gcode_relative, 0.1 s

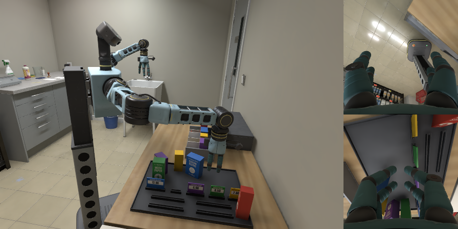R 382 -597 972, 1 2 -100, -66 -75 -2, 14, tips 19 -15 131, 19 14 131, -19 15 131, -19 -15 131. L 381 359 1221, 0 0 -100, 0 -100 0, 112, tips 19 66 131, 19 -66 131, -19 -66 131, -19 66 131. Base. Camera -73 -1109 1431, 41 85 -34, 90 -42 4

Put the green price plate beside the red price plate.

T1 G91 G1 X-1.6 Y-5.4 Z-8.6 A0.0 B0.1 C0.8 S14.1
